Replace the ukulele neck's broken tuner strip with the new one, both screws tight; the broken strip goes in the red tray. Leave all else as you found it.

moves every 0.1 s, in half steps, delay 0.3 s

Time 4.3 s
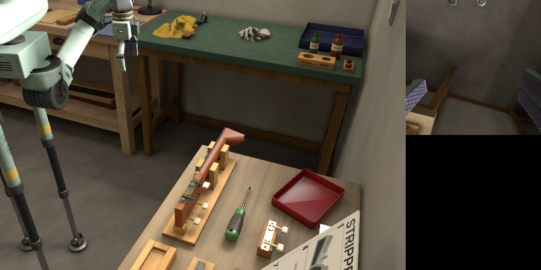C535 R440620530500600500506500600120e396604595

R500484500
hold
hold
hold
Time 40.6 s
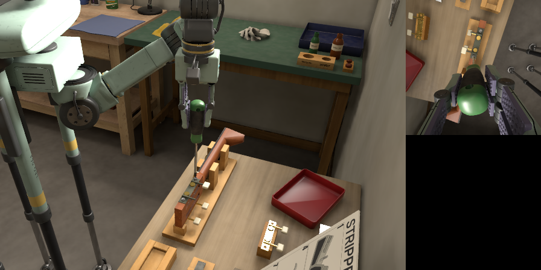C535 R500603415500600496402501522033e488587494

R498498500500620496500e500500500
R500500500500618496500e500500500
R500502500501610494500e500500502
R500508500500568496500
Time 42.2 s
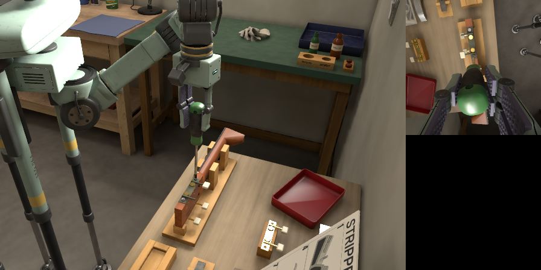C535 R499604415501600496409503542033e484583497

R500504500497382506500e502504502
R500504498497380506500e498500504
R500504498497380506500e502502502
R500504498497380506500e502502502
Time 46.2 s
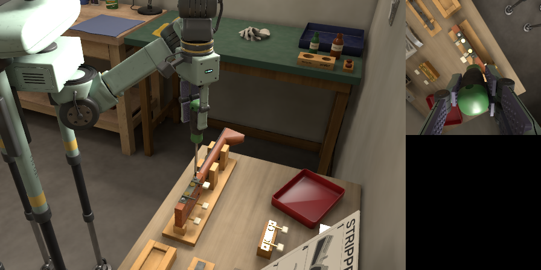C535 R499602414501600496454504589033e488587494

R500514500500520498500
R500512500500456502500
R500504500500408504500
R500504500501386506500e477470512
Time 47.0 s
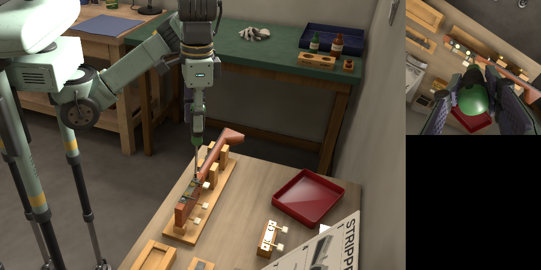C535 R499604415501600496473504596033e485583497

R502506500499380506500e500500502
R500504500499378506500e496496504
R500506500499378506500e492490505
R500506500499378506500e492492505
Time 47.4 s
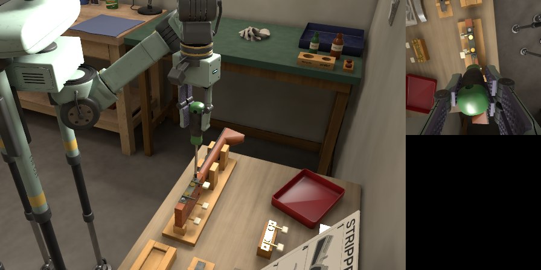C535 R499604415501600496409503542033e484582497

R500506500497382506500e498498504
R500506500497378506500e502502502
R500504498497378506500e502504502
R500504498497380506500e502504502
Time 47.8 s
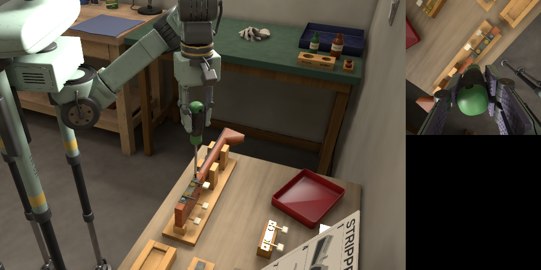C535 R499604415501600496409499458033e483580497

R500504498497378506500e502502502
R500504498498378504500e502502502
R500504498498380504500e502502502
R500504498498380504500e502504502
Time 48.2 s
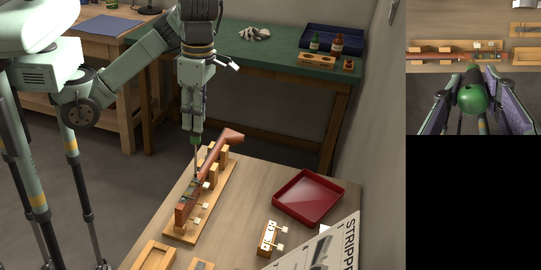C535 R499604415500600496473497404033e483580498

R500506498498380504500e502502502
R500506498498378504500e500502502
R500506498498388504500e500502502
R502506498500428502500
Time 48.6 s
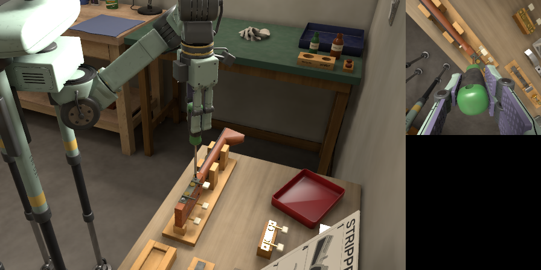C535 R499604415500600496556497417033e483580498

R502506498500472500500
hold
hold
R502496498e506506499
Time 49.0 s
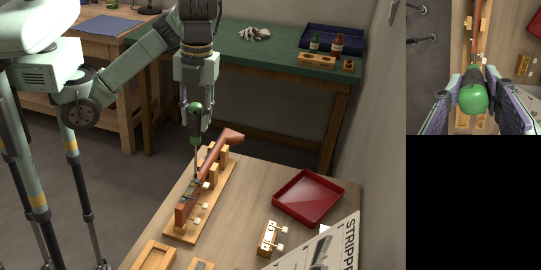C535 R499604415500600496597499476033e482580498

R502490498500506500500e511510493
R502490498498548498500e519522490
R500494500498592496500e529536486
R500498502501612494500e527534484
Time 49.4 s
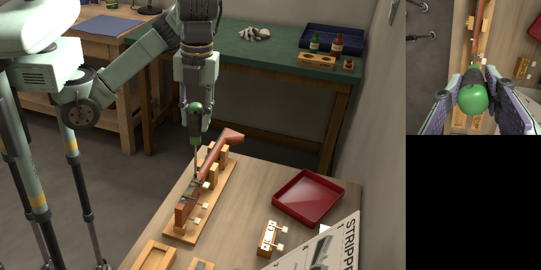C535 R499603415500600496598499478033e482580497

R500500500503618494500e515518489
R500500500502618496500e502504496
R500500500500618496500e498498500
R500500500500616496500e498498502
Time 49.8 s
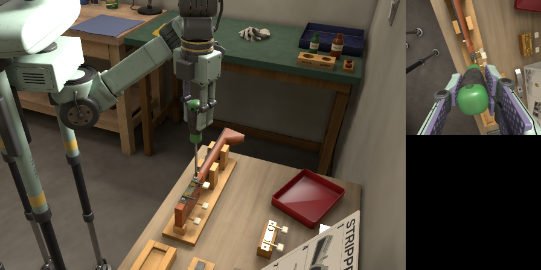C535 R499602415501600495572496431032e487586495

R500498500501618494500e500498500
R500498500501618494500e500500500
R500500500500616496500e500500500
R502500500500618496500e500498500
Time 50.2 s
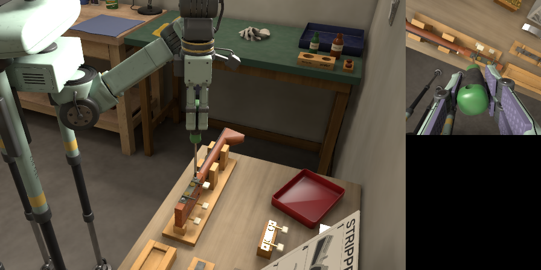C535 R499602415500600496494496400032e488587494

R500500500500620496500e500498500
R500500500500620496500e500500500
R500500500501620494500e498500500
R500500500501620494500e498498500
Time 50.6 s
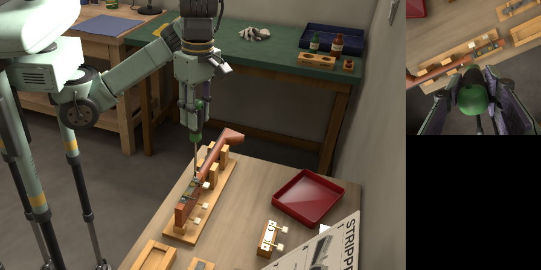C535 R500602415500600496420498439032e488586494

R500500500500620496500e500498500
R500498498500616496500e500498498
R500500498500618496500e500500498
R498500500501618494500e500500498
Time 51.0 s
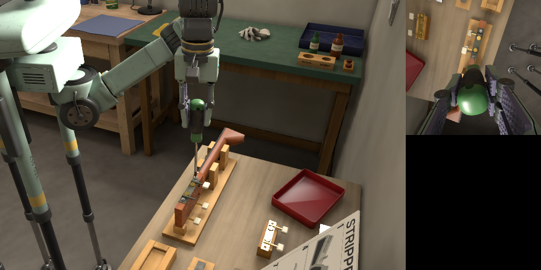C535 R499602415501600496403502523032e488586494

R498500500501616494500e500500500
R500500500500618496500e500500500
R500500500502612496500e500500500
R500508500500570496500
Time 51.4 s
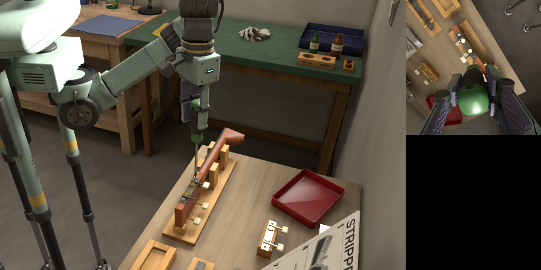C535 R499602414501600496454504589033e488586494

R500514500500518498500
R500512502500456502500e487486513
R500506500500410504500e470462518
R500506500501388506500e477472512
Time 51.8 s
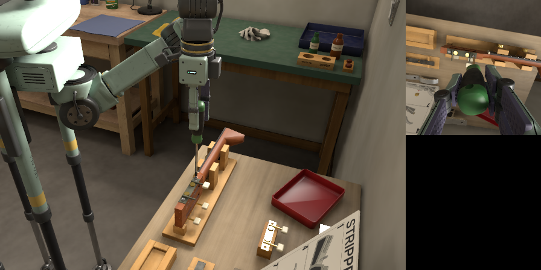C535 R499603414501600496525504597033e488587494

R502506500501380506500e496494502
R502506500499380506500e500500500
R502506500499380506500e500500502
R500506500499380506500e502502500
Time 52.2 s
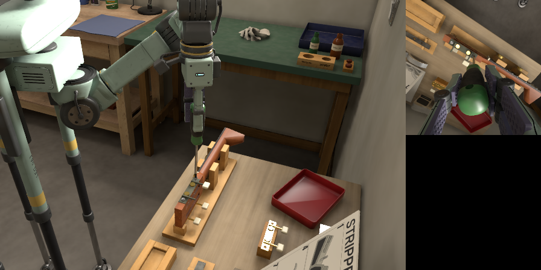C535 R499604415501600496473504596033e484582497

R500506500499380506500e494494503
R500506500499380506500e490488505
R500506500499380506500e494494503
R500506500499380506500e500500502
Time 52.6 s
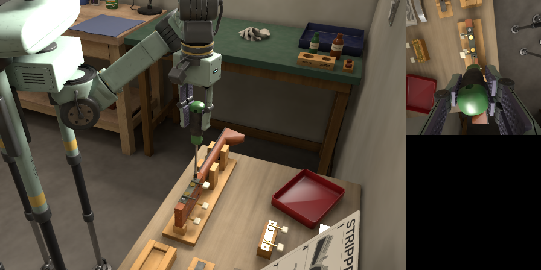C535 R500604415501600496409503542033e484582497

R500506500499380506500e502502502
R500506500499380506500e502502502
R500506500499378506500e502504502
R500506498499378506500e502504502
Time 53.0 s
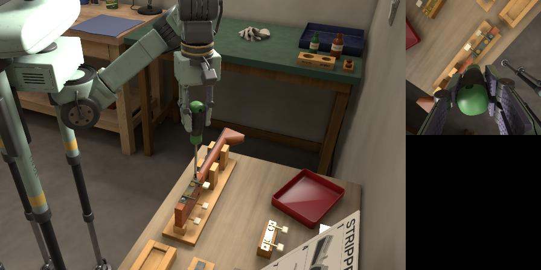C535 R500604415501600496409499459033e483580497

R498506498500380504500e502504502
R498506498500380504500e502504504
R500504498498388504500e502504504
R502494500498428504500e502502498
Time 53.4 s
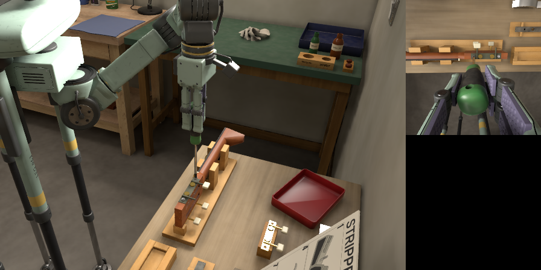C535 R500604415500600496473497404033e483580497

R500482498498472502500
R500482498e503500494
R498492500
hold
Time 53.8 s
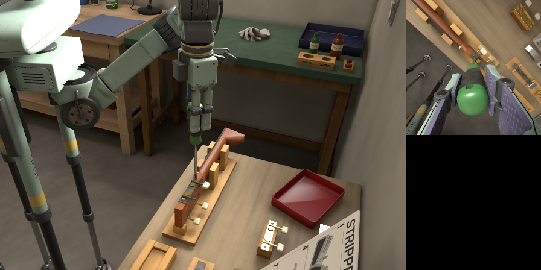C535 R499603415500600496543497410032e483580497

hold
R499496494500542498500
R497494486500584496500
R498494482500600496500
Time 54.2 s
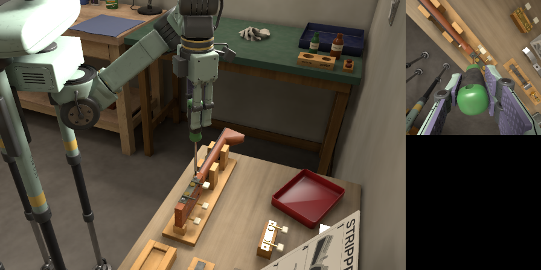C535 R499601415500600496546496411032e483581497

R495496484502602496500e510510477
R495498486500604496500e502498482
R495498484501602494500e499496486
R495500484500600496500e501500486
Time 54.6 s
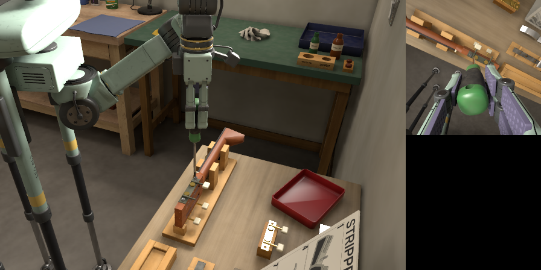C535 R499600412500600496500496400032e487585492

R495500484500602496500e501500486
R495500486500602496500e501500490
R495502486500604496500e503500486
R495502484500602496500e503502486
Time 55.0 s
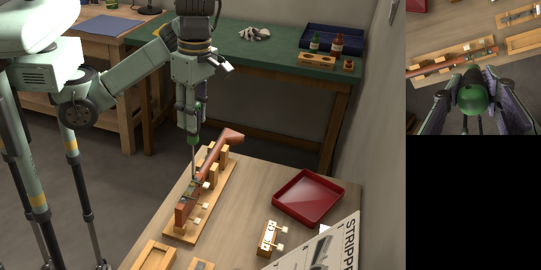C535 R498600409500600496431498427032e487584489

R497502484500602496500e503502486
R497502484500602496500e503504486
R495502486500600496500e501502486
R495502486500604496500e501502486
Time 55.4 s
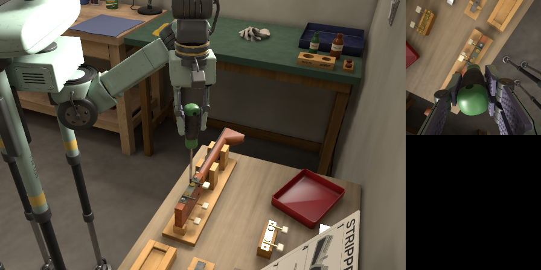C535 R497600406500600496400500494032e488584486

R495500484500602496500e501500486
R495502484500604496500e503502486
R495502484500604496500e501502486
R497502486500604496500e501502486
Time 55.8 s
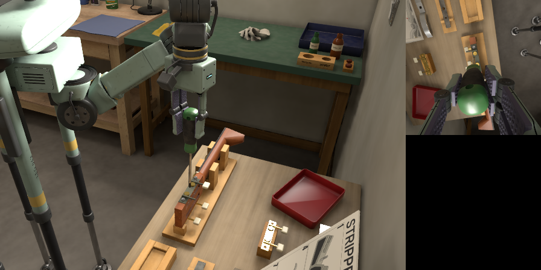C535 R496601402501600496422503563032e488585483

R497502486500602496500e501502486
R495502484500602496500e501502486
R495502486500596496500e501500486
R497500492500560498500e501500492
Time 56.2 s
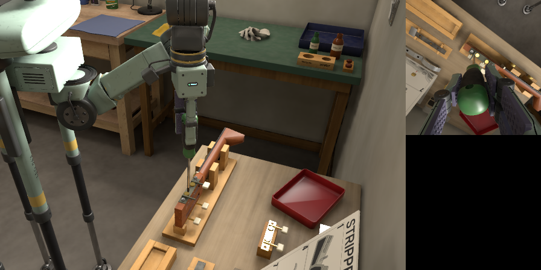C535 R495601399501600496487504599032e489585479

R498500498500524498500
R500500500500504500500
hold
R498500500500504500500
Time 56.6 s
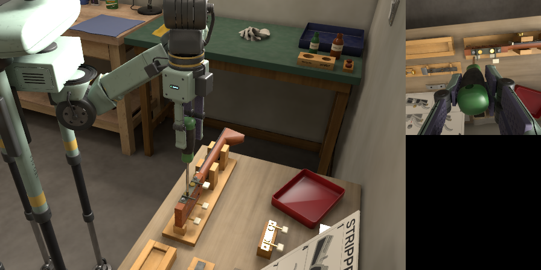C535 R495602396501600496548503588032e489586477

R492504503500522500500
R485510507500538498500e505510508
R487514507500530500500e505508510
R494514503
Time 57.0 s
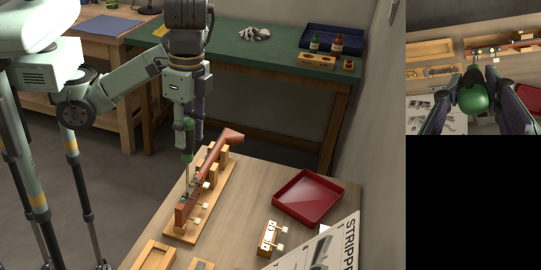C535 R495602396501600496550503586032e489586477

R500512500
R500510500500496500500
R500506500500472500500
R500504498500442502500
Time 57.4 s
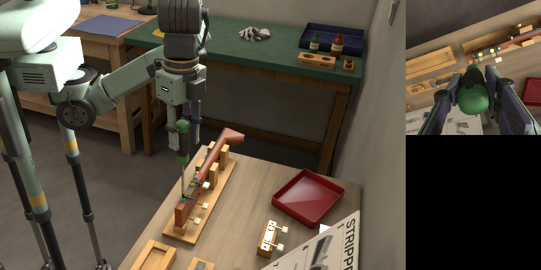C535 R492604397500600496566503575032e491588478

R502504498500410504500
R502504498499390506500e483476513
R502504500499378506500e489486509
R502504500499380506500e498498504
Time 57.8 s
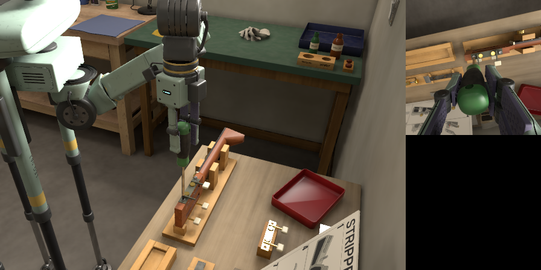C535 R492605397501600496549503587033e490586480

R502504500499380506500e504506500
R502504500499378506500e504504500
R502504500499376506500e502500502
R502504500499376506500e504504500
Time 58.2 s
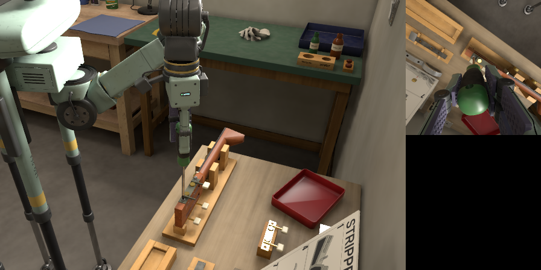C535 R493605397501600496469504595033e487583481

R502504500500378504500e498498504
R500504502500376504500e498498504
R500504502500376504500e502504502
R500504502500380504500e502502502
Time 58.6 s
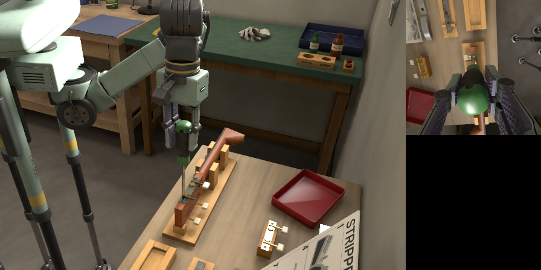C535 R493605397500600496407502537033e487583481

R502504500499380506500e500500502
R500504500499378506500e502504500
R500504500500380504500e502504498
R498504500500376504500e500500502
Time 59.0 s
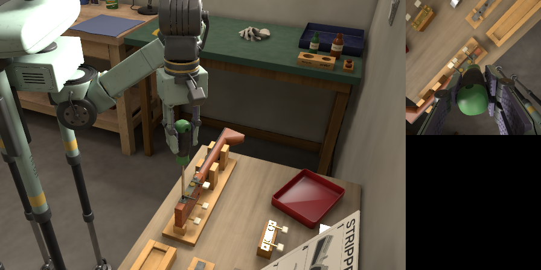C535 R493605398501600496412499452033e487583482

R500504500500376504500e500502500
R500504500499380506500e502504498
R500504498499378506500e500500500
R498504498500380504500e500500500
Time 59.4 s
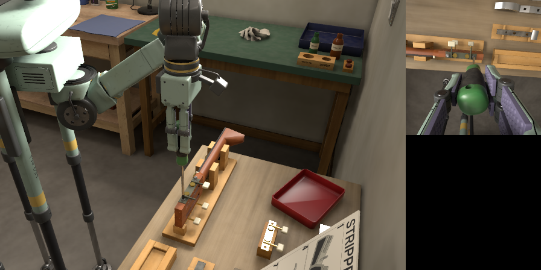C535 R493605398501600496482496402033e487583482

R498504498500378504500e494490503
R500504498500386504500e492488505
R502504498500424504500
hold
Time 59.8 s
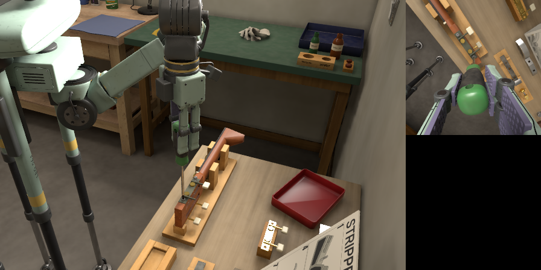C535 R492605398501600496564497423033e487583482

hold
hold
R500496500
R500488500500506500500e505506492
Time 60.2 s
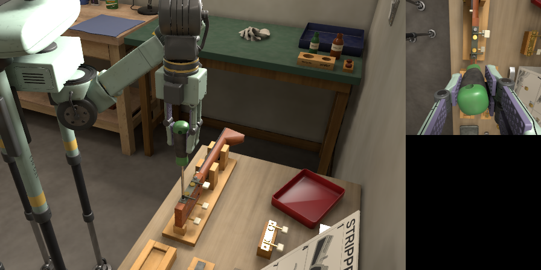C535 R492605398500600496595499467032e486581482

R500488500500548498500e515522485
R500494500500594496500e526536480
R502500500501614494500
R502500500501620494500e513520489
R502500502503620494500e502504498
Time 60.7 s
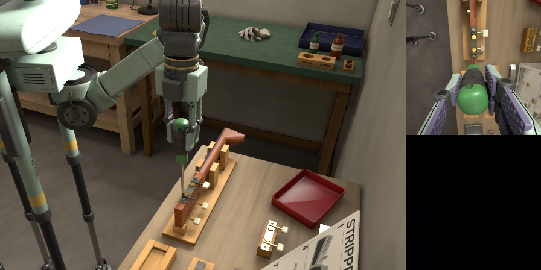C535 R492603398500600496589498454032e487583481

R502498502502620496500e498498500
R502500500500622496500e500500500
R502500498500622496500e500500500
R500500498501620494500e500500500
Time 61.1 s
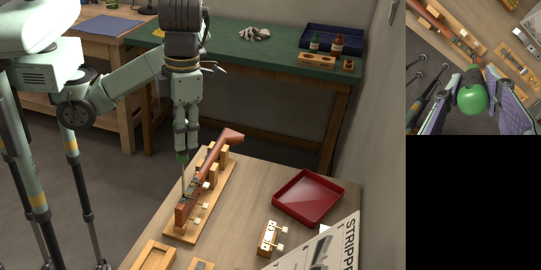C535 R493603398501600496524496403032e490587478

R500500500501620494500e500500500
R500500500500620496500e500502500
R502498498500620496500e500500500
R500498498500620496500e500500500
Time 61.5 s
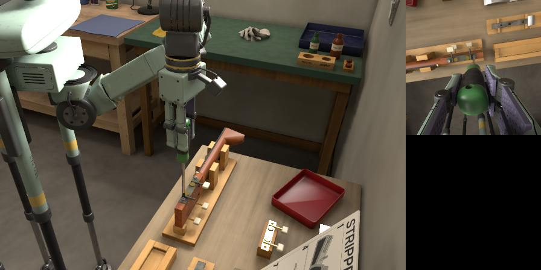C535 R493603398501600496440498420032e490587478

R498500498500618496500e500500500
R498500498500620496500e500500500
R500500498501622494500e500500498
R500500500501622494500e500500498
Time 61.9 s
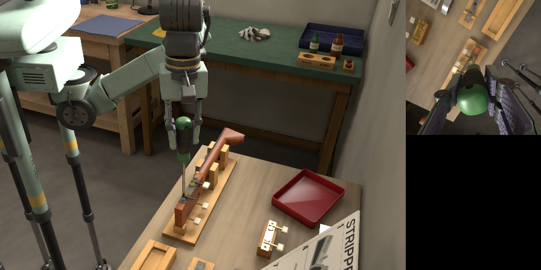C535 R493603398501600496400501495032e490587478

R498500500500622496500e500500500
R498498500500620496500e500498498
R498500500500620496500e500500498
R498500500501622494500e500500498
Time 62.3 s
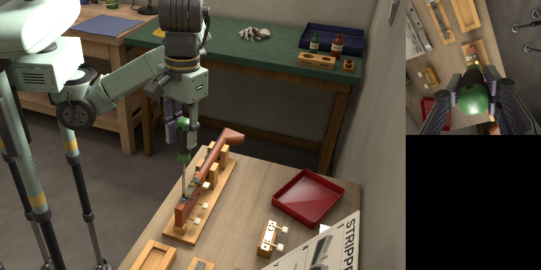C535 R493603397501600496433504574032e490588478

R498502500501612494500e500498500
R500508500500572496500
R500514500500520500500
R502512500500456502500
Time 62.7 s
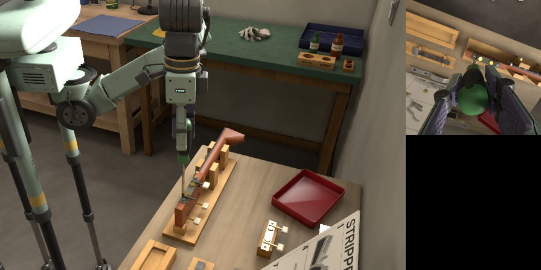C535 R493603397500600496514504599032e490588478

R500504500500408504500e478466520
R502504500499382506500e479468516
R502504500499380506500e487482509
R502504500499380506500e498498502
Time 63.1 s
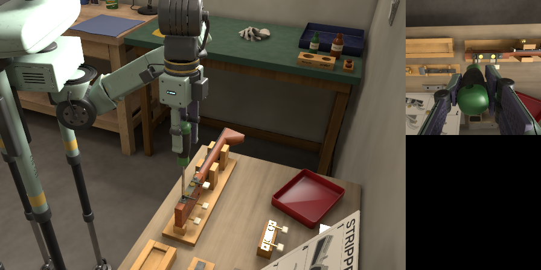C535 R492605397500600496532504595033e490587479

R502504500499376506500e502504498
R502504500499376506500e500498502
R502504500499378506500e500500502
R502504500499376506500e502502502
